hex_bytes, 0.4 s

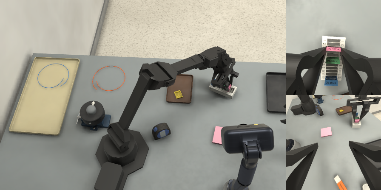R 377 1272 716, -75 61 24, 37 9 93, 66. L 207 1408 942, 21 97 -14, -51 -1 -86, 27. Camera 1449, -9 83 55, 99 11 0

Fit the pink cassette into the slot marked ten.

8008008008008008000008337FC7357EC7E9803BC2
